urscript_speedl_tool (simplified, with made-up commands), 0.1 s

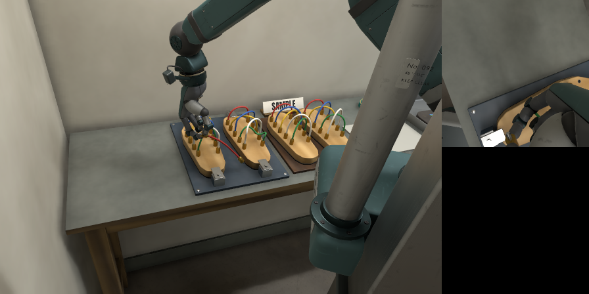R -9 484 659, 54 66 -52, -44 75 50, 1, tips 17 34 106, 21 55 109, 6 45 62. Base. Camera 612, 4 61 79, 100 -6 0

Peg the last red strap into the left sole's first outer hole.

speedl(in_tool([0.082, 0.159, 0.095, 0.01, -0.07, -0.07]), a=5)
rq_move(254)
set_thumb([0.002, -0.014, 0.014])
set_index([-0.005, 0.010, 0.012])
set_middle([0.000, 0.000, 0.000])
set_base([0.000, 0.000, 0.00])
